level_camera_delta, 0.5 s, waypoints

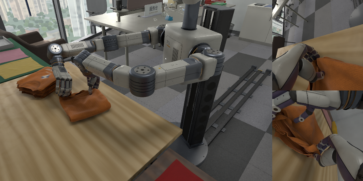R -365 533 783, -17 90 -39, 75 -14 -65, 2, tips 17 44 121, 22 61 125, 4 60 125, -13 55 122, -28 56 109. L -237 563 859, -18 97 -14, -22 -18 -96, 45, tips 15 -17 124, 21 -77 125, 4 -77 125, -13 -77 122, -27 -79 110. Base. Camera 1387, 0 55 84, 100 0 0

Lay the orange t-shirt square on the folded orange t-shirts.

R500500500500500500498t501518491i499484494m500492497r500500500l500500500 L500502499500500496498t500496500i500501500m500501500r500505500l500505500 B500500500
